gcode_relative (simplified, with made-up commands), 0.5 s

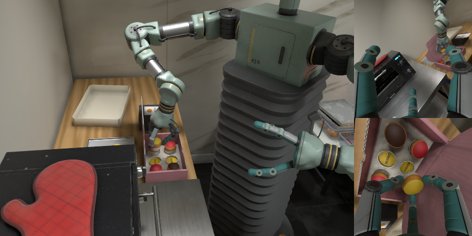R 416 -245 120, 20 -16 -97, 75 -60 26, 44, tips 0 -31 146, 27 15 146, -26 14 147. L 453 200 388, 34 -94 -7, -94 -33 -4, 142, tips 0 82 147, 71 -41 147, -71 -41 147. Base. Camera 1061 483 870, -60 -58 -55, -70 71 3

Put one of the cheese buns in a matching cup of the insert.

T1 G91 G1 X0.1 Y-0.3 Z-6.3 A-0.1 B0.1 C0.0 S29.9
